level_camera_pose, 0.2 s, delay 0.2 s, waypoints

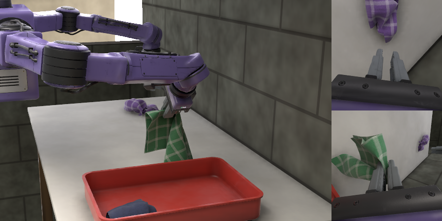R 7 371 1313, -27 69 67, -25 -72 65, 11. L -39 427 1866, 9 99 4, 79 -10 61, 20. Base. Camera 550, 0 27 96, 100 -1 0
R502593578473569567475428565011 L490607717509599504579490561020 B500500500

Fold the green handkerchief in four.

R502593578474570566475429566008 L490607717509600504579491560020
